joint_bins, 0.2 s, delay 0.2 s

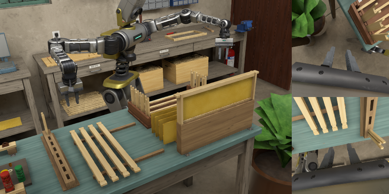R joints 81 140 -90 106 -85 96 0, 26 -581 198, -18 12 -98, -56 -83 0, 36. L joints 108 27 -125 51 -44 74 113, 603 222 240, 5 -29 -96, -98 -17 0, 30. Torso joints 448. Base. Camera 965 -1546 801, -43 80 -42, 89 44 -6

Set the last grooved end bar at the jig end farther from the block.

131 129 122 95 123 125 94 84 128 128 128 129 128 127 128 70 129 128 128 128
